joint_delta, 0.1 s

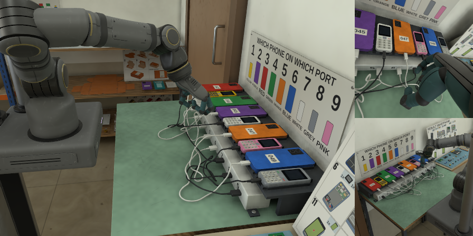R joints 89 53 97 123 102 -59 -95, 456 -65 143, -2 30 -95, 76 -61 -21, 22, tips 13 15 90, 14 63 91, 5 37 62. Torso joints 565. Base. Camera 297 -776 502, 14 88 -46, 99 -15 1

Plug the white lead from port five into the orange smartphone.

R512528522491538474394500t500500500i500500500m500500500 B500500500
